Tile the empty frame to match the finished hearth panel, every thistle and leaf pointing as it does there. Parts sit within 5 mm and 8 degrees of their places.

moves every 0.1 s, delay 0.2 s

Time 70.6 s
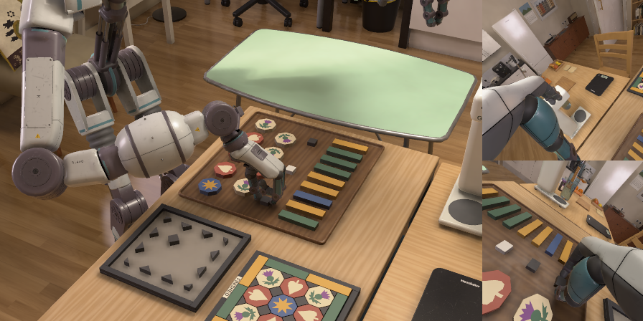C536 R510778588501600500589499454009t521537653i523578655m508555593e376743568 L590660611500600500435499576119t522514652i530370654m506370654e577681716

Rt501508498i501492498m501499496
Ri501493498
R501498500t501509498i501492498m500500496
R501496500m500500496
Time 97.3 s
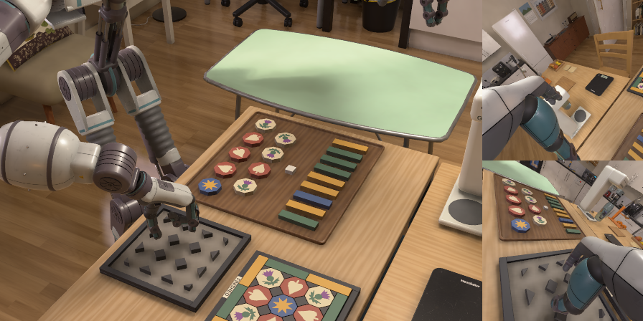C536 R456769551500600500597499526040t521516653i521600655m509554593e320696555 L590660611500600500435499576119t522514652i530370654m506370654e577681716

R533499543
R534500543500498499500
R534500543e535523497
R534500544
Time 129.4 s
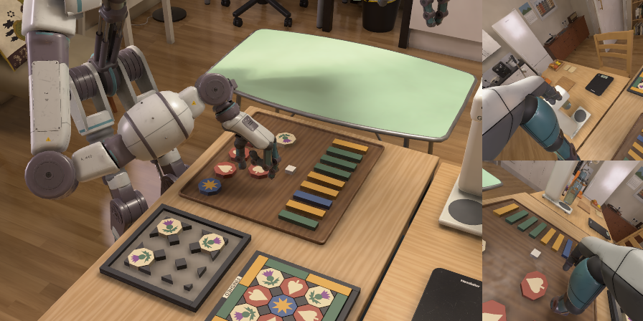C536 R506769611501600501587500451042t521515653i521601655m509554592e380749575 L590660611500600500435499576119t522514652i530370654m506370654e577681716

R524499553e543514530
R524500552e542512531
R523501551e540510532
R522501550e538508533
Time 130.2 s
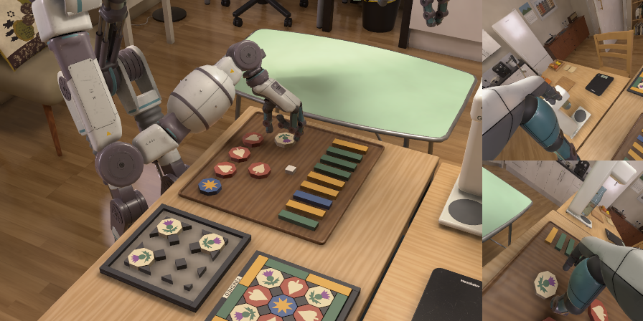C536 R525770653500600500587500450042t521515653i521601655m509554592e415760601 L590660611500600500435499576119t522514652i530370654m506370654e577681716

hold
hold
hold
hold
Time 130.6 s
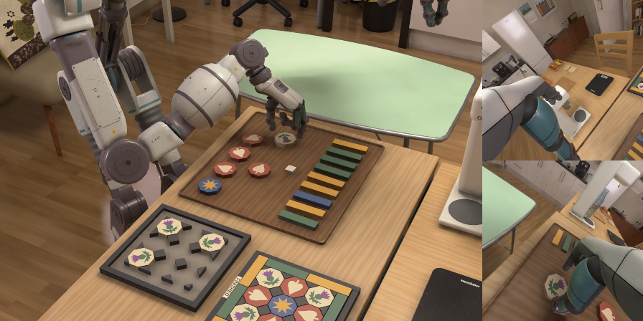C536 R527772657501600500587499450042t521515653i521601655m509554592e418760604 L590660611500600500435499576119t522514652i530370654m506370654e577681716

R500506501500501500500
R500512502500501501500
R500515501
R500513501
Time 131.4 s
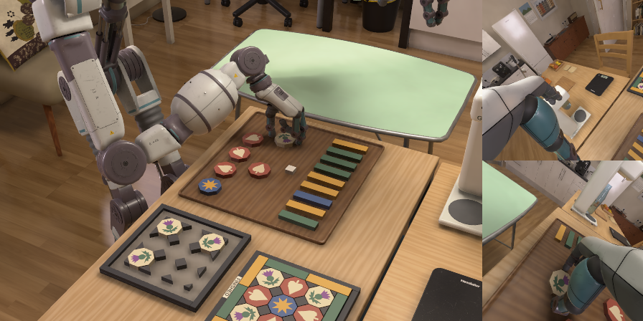C536 R527778657500600500586500449042t521515653i521601655m509554592e416762606 L590660611500600500435499576119t522514652i530370654m506370654e577681716

Rt500501500i500498500
Rt500505500i500495500
hold
Rt500504500i500495500
Rt500504500i500495500
Rt500501500i500498500
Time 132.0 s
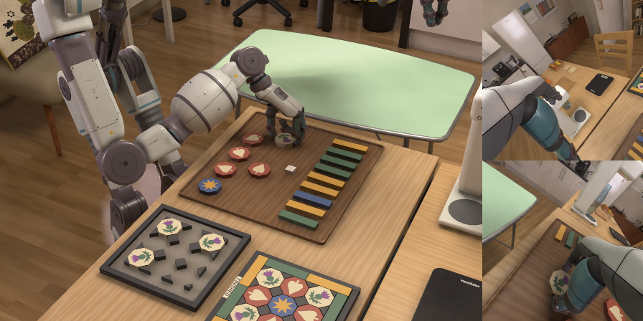C536 R527778657500600500586500449036t521518654i521597655m509554592e415762606 L590660611500600500435499576119t522514652i530370654m506370654e577681716

Rt501504499i501496499m500500499
Rt501508499i501492499m500499496
Rt501509499i501491499
R500497500t500510499i501490499m500500496
R500494500m500500496
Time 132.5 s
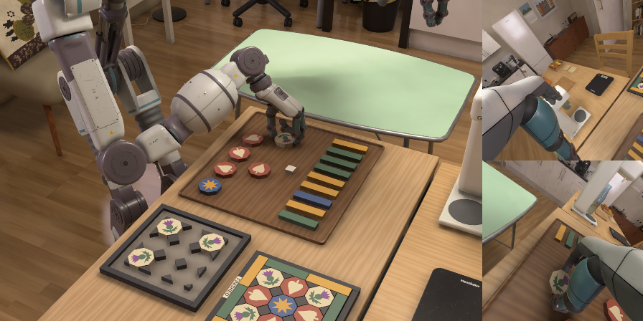C536 R527778657500600500586500449034t522520653i522595654m509554591e415762606 L590660611500600500435499576119t522514652i530370654m506370654e577681716

R499488497t500511499m500500496e504496495
R496483492m500500496e503494491
R491481479e493494483
R484484465t501510499m500500496e482494475
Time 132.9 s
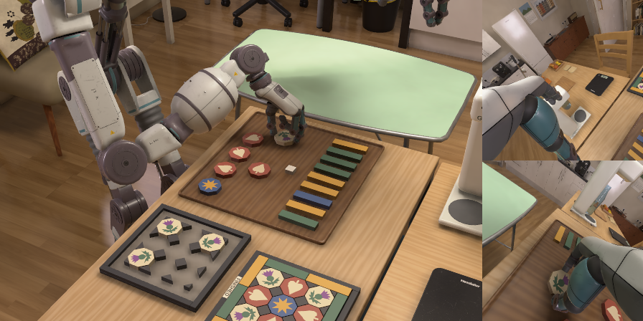C536 R527775657500600500586500449033t521520653i521594655m509554585e416761605 L590660611500600500435499576119t522514652i530370654m506370654e577681716

R479490454500500500500e471493469
R477495450e464492467
R476498449m500501498e460490468
R476499450500499500500e459489469
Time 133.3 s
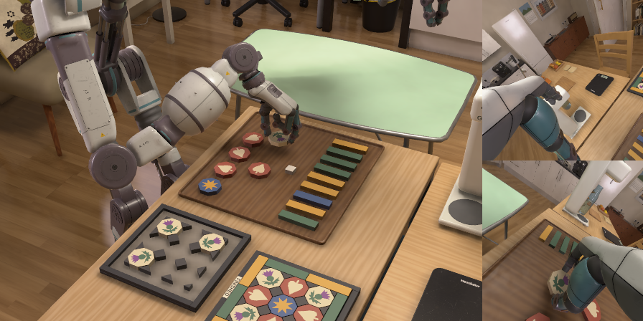C536 R521769644501600500586500450033t521520653i521594655m509554581e409759595 L591660611500600500435499576119t522514652i530370654m506370654e577681716

R477500450e458487470
R477500449e457485472
R476499448e457482474
R476500449e456481476
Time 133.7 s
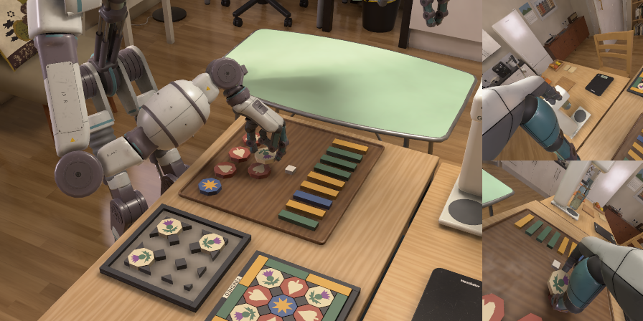C536 R510768622501600500587499450034t522520653i521594655m509555579e391754582 L590660611500600500435499576119t522514652i530370654m506370654e577682716

R476501449e457480478
R476500449e457478480
R476500449e458477481
R476499449
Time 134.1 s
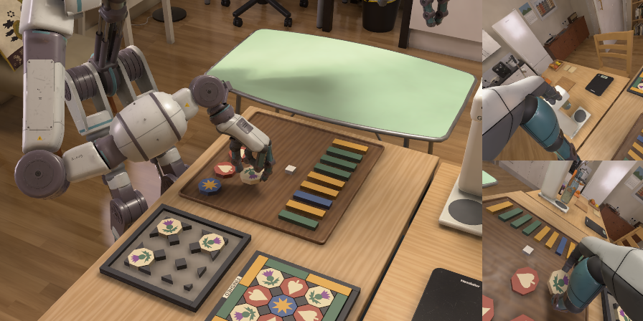C536 R500768600501600500587499450034t522520653i521594655m509555579e373746572 L590660611500600500435500576119t522514652i530370654m506370654e577681716

R476500449
R476500448500499500500
R476500449
R476500449e467471489
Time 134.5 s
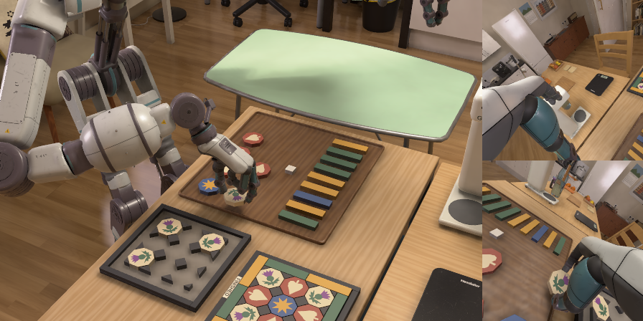C536 R491768581501600500587499451034t522520653i521594655m509555579e355736565 L590660611500600500435499576119t522514652i530370654m506370654e577681716

R477500449
R477500448
R476500449
R476500449
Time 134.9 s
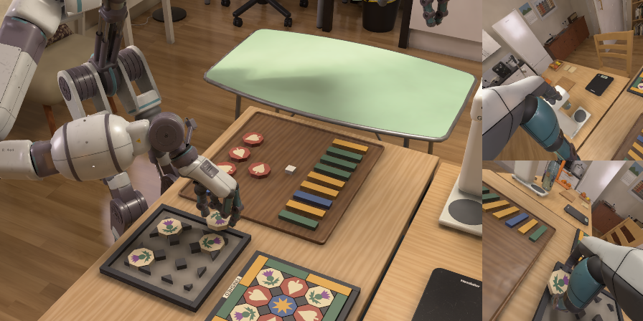C536 R479768556501600500587500451034t522520653i521594655m509555579e341724560 L590660611500600500435500576119t522514652i530370654m506370654e577681716

R476500450
R477501451e482478496
R480504458
R485506467499499500500
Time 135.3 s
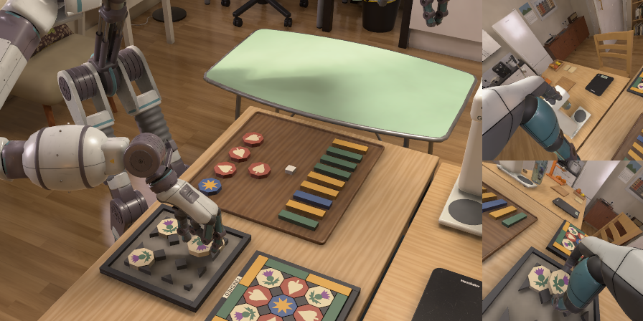C536 R469768535501600500587500451034t522520653i521594655m509555579e331715559 L590660611500600500435500576119t522514652i530370654m506370654e577681716

R492506482
R497505493
hold
R500502501
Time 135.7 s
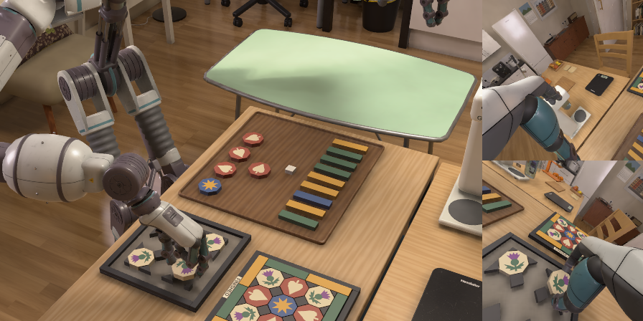C536 R462770520501600500588499452034t522520653i521594655m509555579e327709558 L590660611500600500435499576119t522514652i530370654m506370654e577681716

hold
R500500500
hold
R499500500
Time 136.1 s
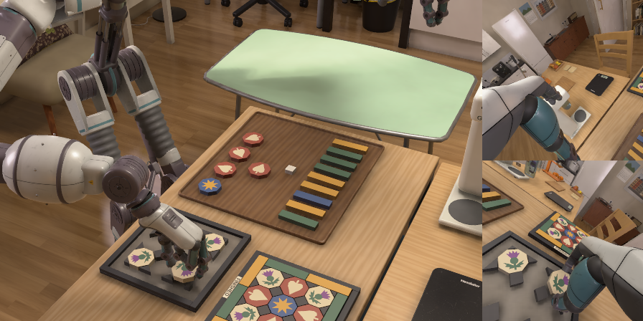C536 R462771520501600500588499452034t522520653i521594655m509555579e327710558 L590660611500600500435499576119t522514652i530370654m506370654e577681716

R498501501501501500500
R499503500
R500504500
R500507500
R500508500
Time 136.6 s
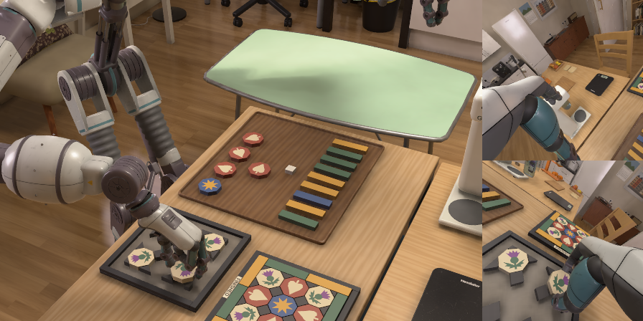C536 R462772520501600500587500451034t522520653i521594655m509555579e327710558 L590660611500600500435499576119t522514652i530370654m506370654e577681716

R500508500
R500507500
hold
R500501501
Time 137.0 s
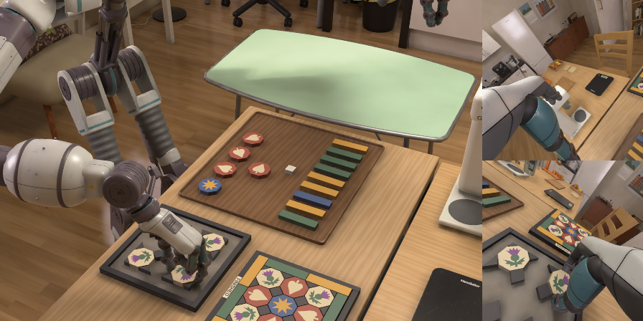C536 R462775520501600501587500451034t522520653i521594655m509555579e327711559 L590660611500600500435499576119t522514652i530370654m506370654e577681716

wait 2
Rt500508499i501493499m500501500
Rt500503500i500498500
Rt500499500i500501500m500499500
Rm500499500
Rt500499500
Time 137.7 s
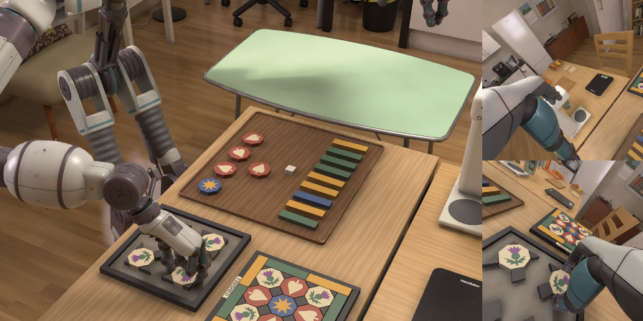C536 R462776520501600501587500451036t521519653i521596655m509555579e327712559 L590660611500600500435499576119t522514652i530370654m506370654e577681716

Rt500499500i500501500
Rt500497500i500503500
Rt500495500i500506500m500500504
Rt500497500i500504500m500500507
Rm500501509
Rm500500508
Rm500500506
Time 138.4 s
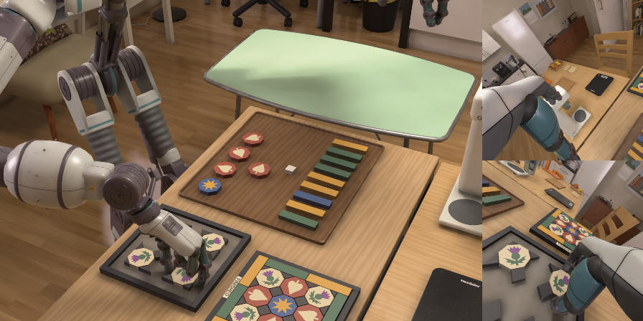C536 R462776520501600501587500451042t521515653i521601655m509554583e327712559 L590660611500600500435499576119t522514652i530370654m506370654e577681716

Rt500501500m500500504
hold
hold
R500497500
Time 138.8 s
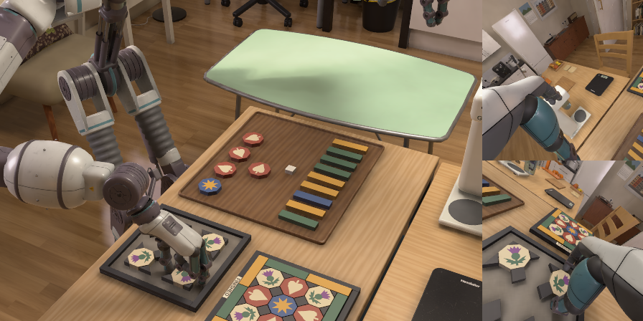C536 R462776520501600501587500451042t521515653i521601655m509555592e327712559 L590660611500600500435499576119t522514652i530370654m506370654e577681716

R500494500
R501489503500498500500
R502486509500495500500
R505487519500489500500
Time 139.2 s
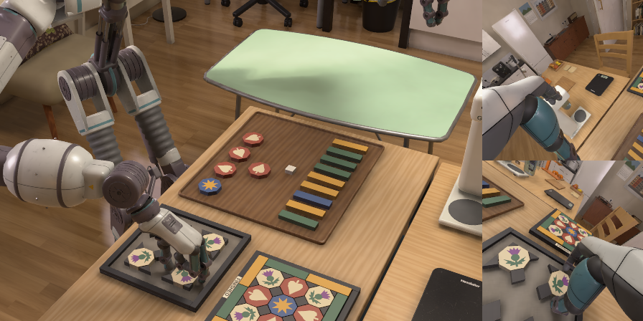C536 R462774521501600501588500452042t521515653i521601655m509555593e327711559 L590660611500600500435499576119t522514652i530370654m506370654e577681716

R507492528500484500500
R508495532500481500500
R509497533500481500500
R509499533501481500500
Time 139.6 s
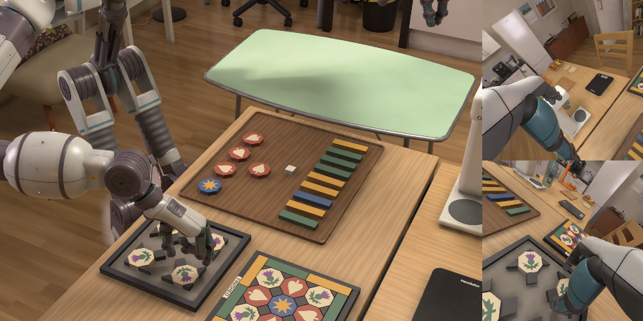C536 R464770530501600500595499468042t521515653i521601655m509555593e326709558 L590660611500600500435499576119t522514652i530370654m506370654e577681716

R508500533501481500500
R508499532501481500500
R509500533501481500500e510501496
R509500533501481500500e512502495
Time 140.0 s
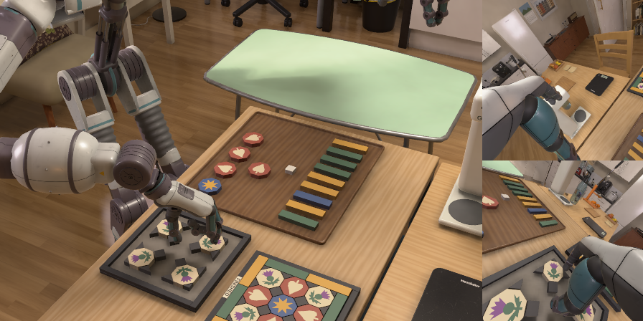C536 R468769544501600500600499496042t521515653i521601655m509555593e328709557 L590660611500600500435499576119t522514652i530370654m506370654e577681716

R509500533500481500500
R508500533500482500500
R508499533501482500500
R509500533501481500500
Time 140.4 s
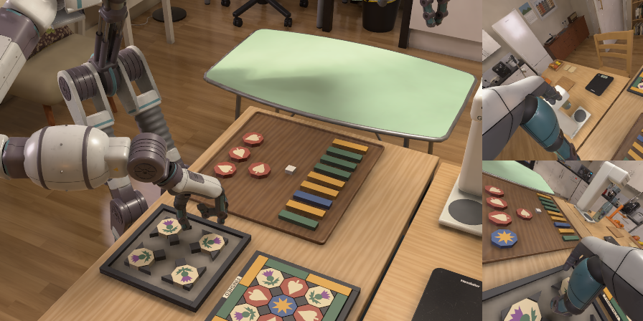C536 R472769558501600499597500524042t521515653i521601655m509555593e333710555 L590660611500600500435499576119t522514652i530370654m506370654e577681716

R509500532501481500500
R508500533501481501500
R508500533500481501500
R509500533500481500500
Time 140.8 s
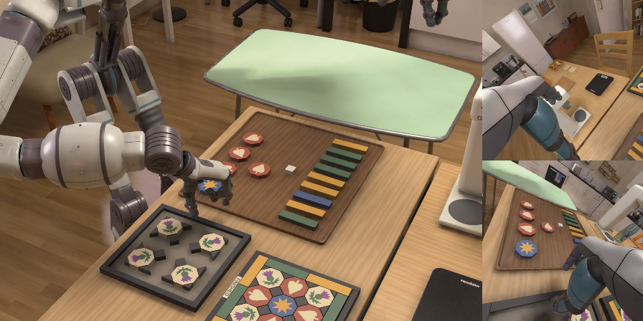C536 R475769572501600500587499550042t521515653i521601655m509555593e340714554 L590660611500600500435499576119t522514652i530370654m506370654e577681716

R509500533501482500500
R509500533501482500500
R508500533500481500500e528506498
R508500532500481500500
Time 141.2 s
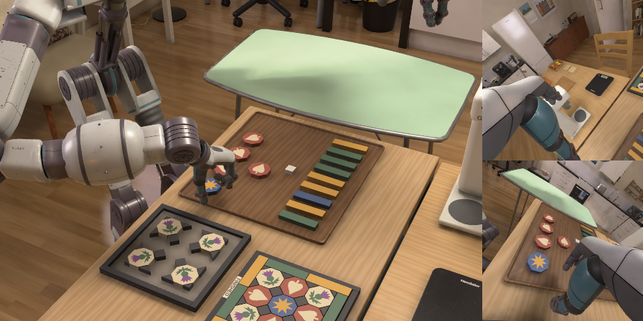C536 R479769587501600500569499572042t521515653i521601655m509555593e350718553 L590660611500600500435499576119t522514652i530370654m506370654e577681716

R509500532500482501500
R509500533501482501500
R509499533501481500500
R508500533500481500500
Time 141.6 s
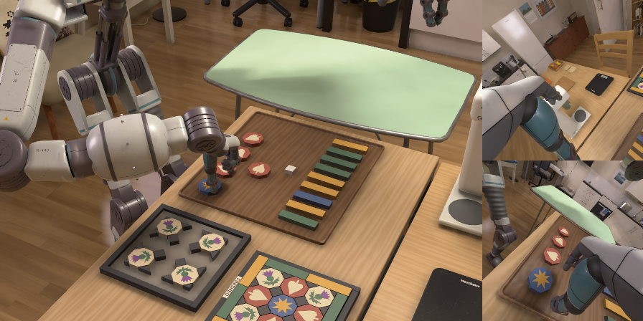C536 R482769599501600500550500587042t521515653i521601655m509555593e363721553 L590660611500600500435499576119t522514652i530370654m506370654e577681716

R508500533500481500500
R509500533500482501500
R509500533500482501500
R508500533500481500500
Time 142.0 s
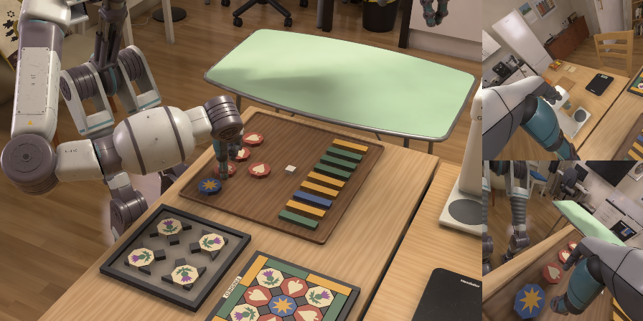C536 R486769615501600500520500598042t521515653i521601655m509555593e377725554 L590660611500600500435499576119t522514652i530370654m506370654e577681716

R508500533500481500500
R508500533500482500500e540503508
R509500532500482500500e539501509
R507502528500484500500e534502510
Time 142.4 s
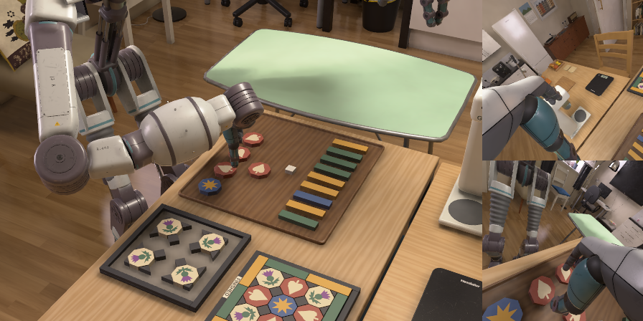C536 R490769629501600500492500600042t521515653i521601655m509555593e393728557 L590660611500600500435499576119t522514652i530370654m506370654e577681716

R506503522500487501500
R503505513501492501500
R501504505
R500503501
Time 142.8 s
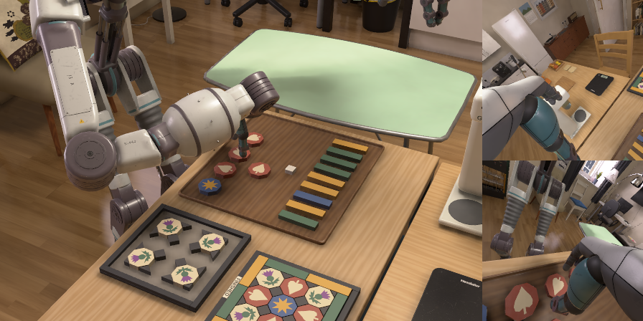C536 R493770640500600500471500596042t521515653i521601655m509555593e408729561 L591660611500600500435499576119t522514652i530370654m506370654e577681716

hold
hold
hold
R500507500499500499500
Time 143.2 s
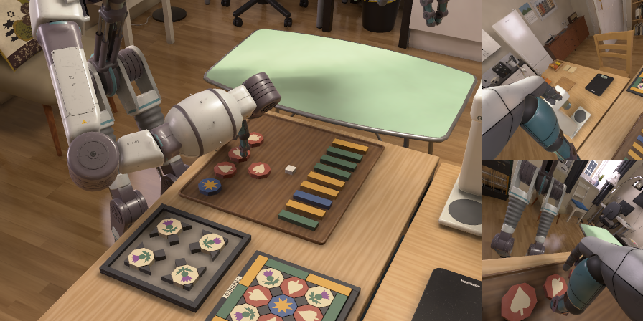C536 R493771640500600501470499595042t521515653i521601655m509555593e410729562 L590660611500600500435500576119t522514652i530370654m506370654e577681716

R500513500
R500515500
R500513500
R500509500
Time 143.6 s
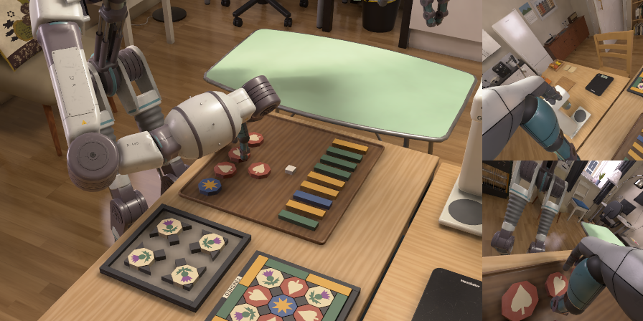C536 R493775640501600500470500595042t521515653i521601655m509555593e409730562 L590660611500600500435499576119t522514652i530370654m506370654e577681716

hold
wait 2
Rt500503500i500496500
Rt500505500i500495500
Ri500495500
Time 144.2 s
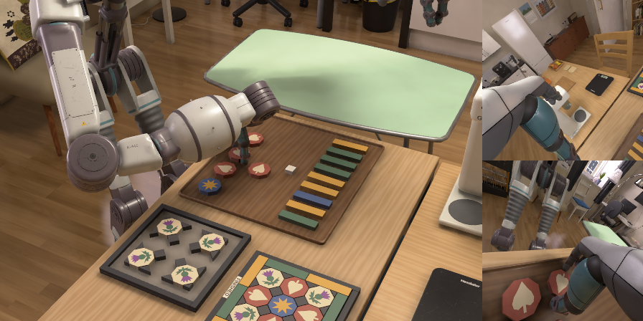C536 R493778640501600500470501595042t521515653i521601655m509555593e408732563 L590660611500600500435500576119t522514652i530370654m506370654e577681716

Rt500504500i500495500
Rt500499500i501495500
Rt500502500i500497500
Rt501506499i501495499m500500497
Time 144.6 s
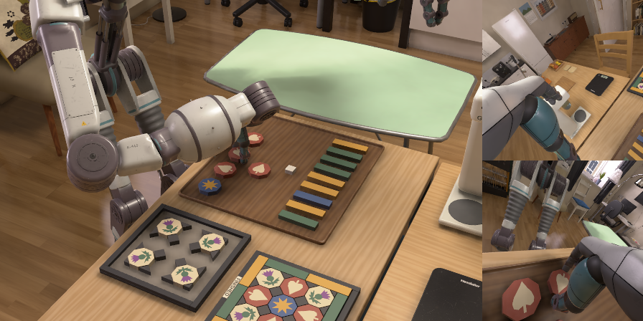C536 R493778640501600500470501595035t521519654i521595655m509555593e408732563 L590660611500600500435499576119t522514652i530370654m506370654e577681716

Rt501511499i501493499m500499496
R500499500m500500496
R500496500t500510499i501490499m500500496
R499490498m500500496
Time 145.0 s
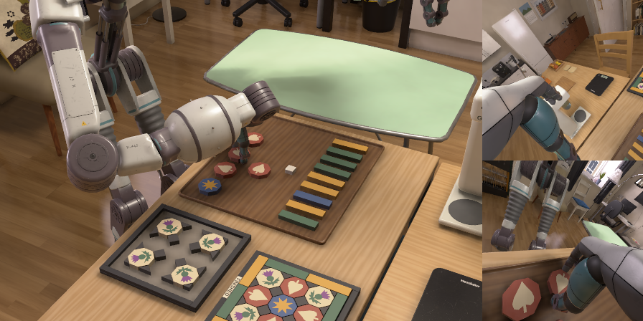C536 R493778640501600500470501595034t522520653i522594654m509554589e408732563 L590660611500600500435499576119t522514652i530370654m506370654e577681716

R498485496m500500496
R495482486500504500500m500500496
R491482471500508500500
R486486457500511500500t501510499m500500496
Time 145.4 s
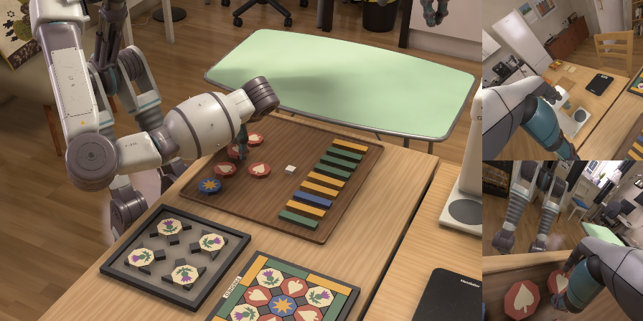C536 R492773639501600500470501596034t521520653i522594655m509555584e408730562 L590660611500600500435500576119t522514652i530370654m506370654e577681716

R483492451501513500500
R482497447501514500500e452486483
R482499446500514501500m500501498e452484485
R482499446500515501500e453485489
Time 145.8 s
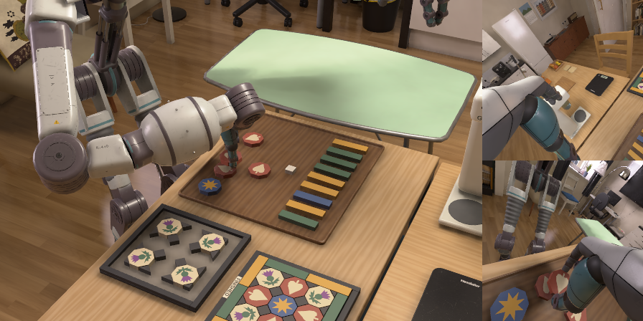C536 R486768621501600500487500599034t522520653i522594655m509555580e394726555 L590660611500600500435500576119t522514652i530370654m506370654e577681716

R482500447500515500500e455486492
R481501447500514500500e457486493
R482500446499514500500
R482500446499514500500
